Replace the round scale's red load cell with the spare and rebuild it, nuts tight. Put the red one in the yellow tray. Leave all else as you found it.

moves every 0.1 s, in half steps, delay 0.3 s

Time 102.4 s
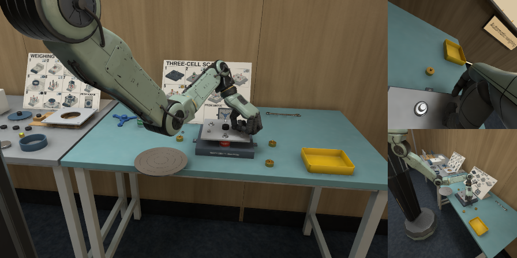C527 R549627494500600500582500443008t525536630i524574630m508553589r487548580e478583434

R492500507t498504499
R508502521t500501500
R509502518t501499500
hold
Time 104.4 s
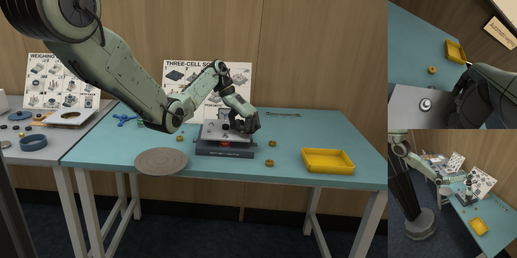C527 R547627496500600500582500443006t522538628i524574631m508552590r487548580e478582436

R476504477
R473502487t494506497
R479500506
R485502523t499501499
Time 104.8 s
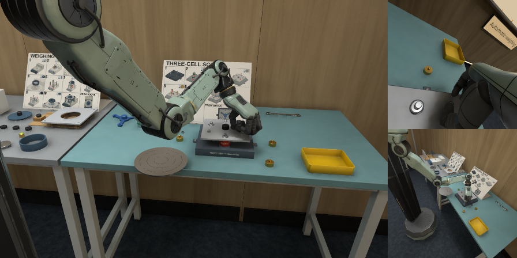C527 R548626492500600501582500443010t527534631i524574630m508552590r487548580e477585432

R499502530t501499500
R513500527t501499501
R522500517t501499501i500497500
R527500504i500496499
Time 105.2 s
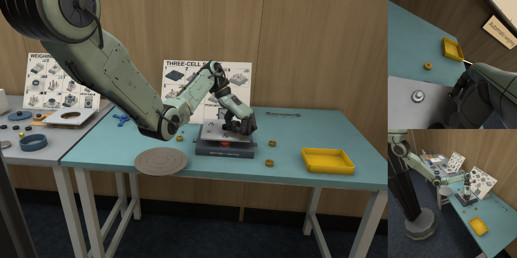C527 R543627493500600500582500443005t521540628i524576631m508552590r487548580e475586432

R523500487
R514498475
R500498472
R487500471i500501500
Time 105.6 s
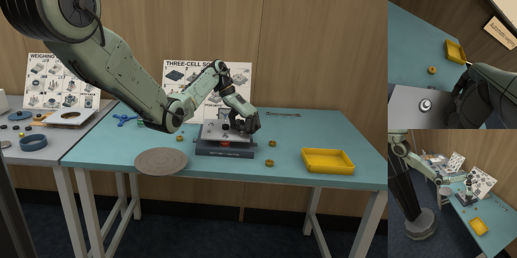C527 R548627496500600500582500443006t522539629i524574631m508552590r487548580e478582436

R476502477t495504498
R472502489t494506497
R478500509t497505498
R485500523t500501500
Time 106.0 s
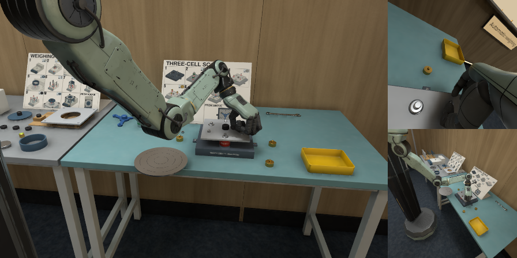C527 R548626492500600500582500443010t526534630i524574630m508552590r487548580e477585432

R500502528t501499501
R515500527i500499500
R522500517
R526500505
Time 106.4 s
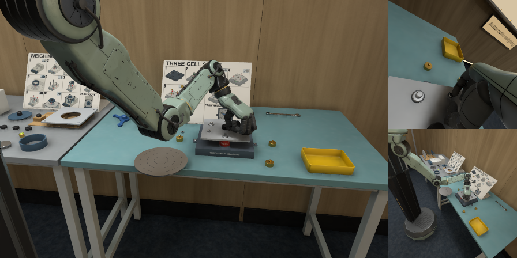C527 R543626493500600500582500443005t521540628i523576631m508553590r487548580e475586432

R524500489
R515498477
R500500472
R487502471t499502499
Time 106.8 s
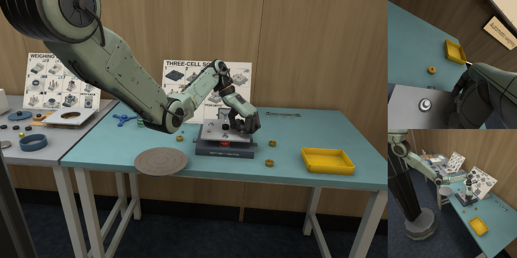C527 R548626496500600500582500443005t522539629i524574631m508552590r487548580e478582436

R476502477
R473502487t495505498
R479500506t497504498
R485500523t500501500
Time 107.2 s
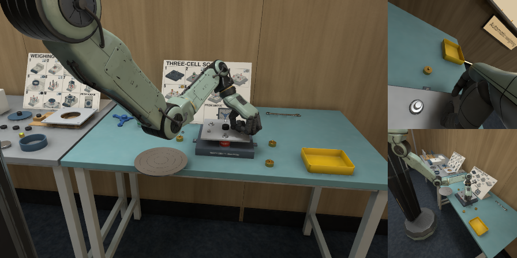C527 R547626492500600500582500443009t525535630i524574631m508552590r487548580e477585432

R499502530
R513500527
R522500517
R526502505t500499500
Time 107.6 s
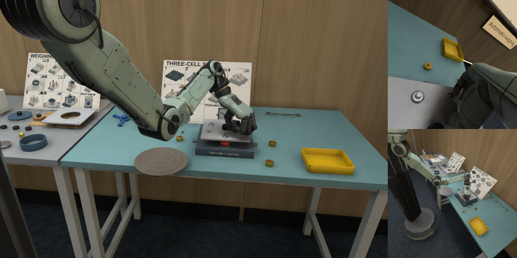C527 R543626492500600500582500443004t521540628i524574631m508552590r487548580e475586432

R524500489
R515498477
R500498472
R487500471t499502499
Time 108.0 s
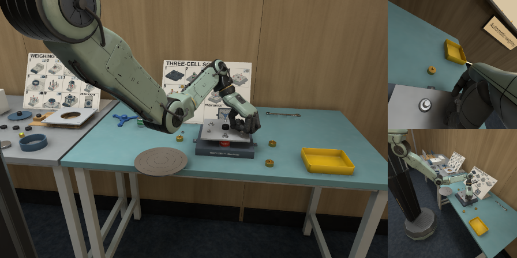C527 R548627496500600500582500443005t522539629i524574631m508552590r487548580e478582436

R476502477t495504498
R472502487
R477502507t497505498
R485502523t500501500
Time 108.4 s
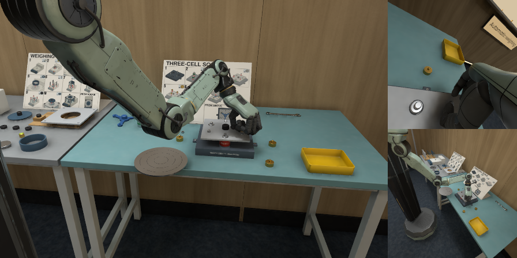C527 R548626492500600501582500443010t527534630i524574631m508552590r487548580e477585432

R501500530t501499501
R515498527
R522500517
R526502505
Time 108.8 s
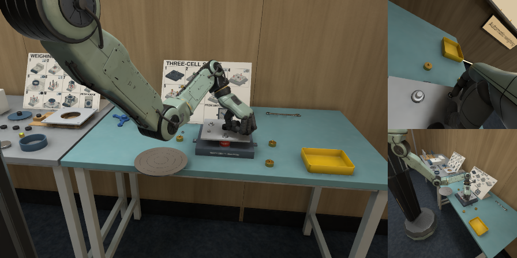C527 R543626493500600500582500443005t521540628i523576631m508553590r487548580e475586432

R524500489
R515498477
R500498472
R487500471t499502499
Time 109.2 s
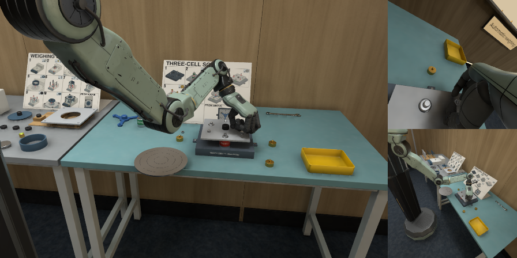C527 R548626496500600500582500443005t522539629i524574631m508552590r487548580e478582436

R476502477t495503498
R472504487t494506497
R477502507t497505498
R485500523t500501500
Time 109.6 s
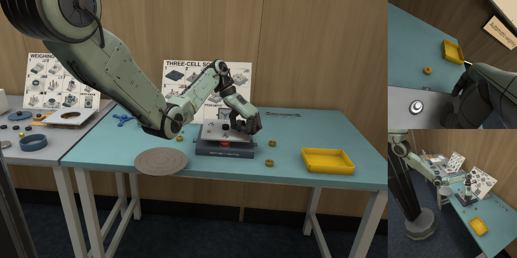C527 R548626492500600501582500443010t527534631i524574631m508552590r487548580e477585432

R501500530
R515500527
R522500517t501499500
R524502506
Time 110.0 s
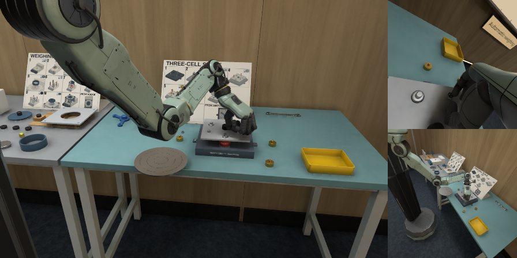C527 R543626493500600500582500443005t521540628i523575631m508553590r487548580e475586432

R511500489
R494498479
R489498483
hold
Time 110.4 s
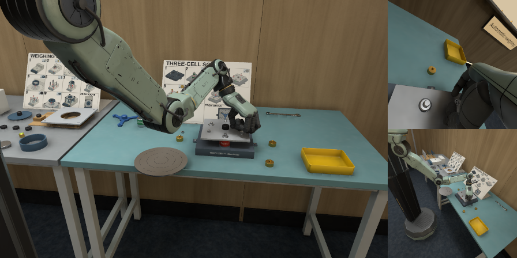C527 R548626496500600500582500443005t522539628i524574631m508552590r487548580e478582436

hold
hold
hold
hold
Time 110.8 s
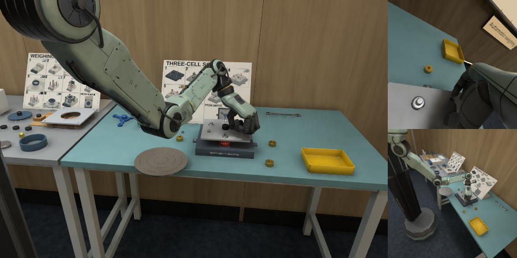C527 R546626493500600500582500443005t522539628i524574631m508552590r487548580e477584433

hold
hold
hold
R493500488
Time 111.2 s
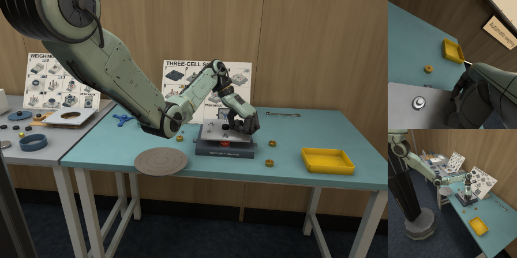C527 R546626493500600500582500443005t522539628i524574631m508552590r487548580e477584433

R486500480
R483502494
R487500516
R500500528
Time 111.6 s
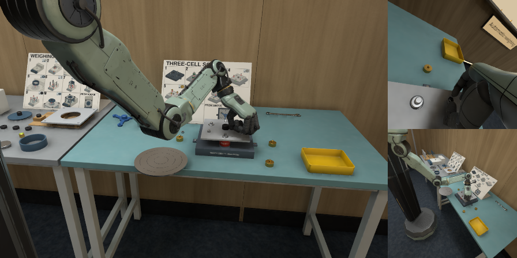C527 R546626492500600500582500443005t522539628i524574631m508552590r487548580e476585432

R515500527
R522500519
R526502505
R524500489
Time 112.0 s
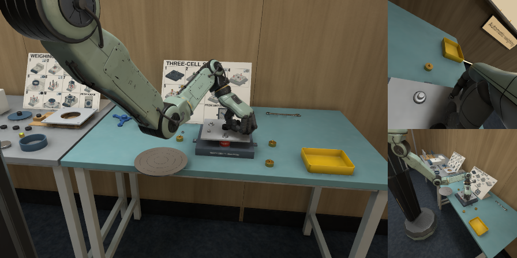C527 R544626494500600500582500443007t522539628i523577631m508552590r487548580e475585433

R514500475
R500498472
R489502470
R476504477t495504499
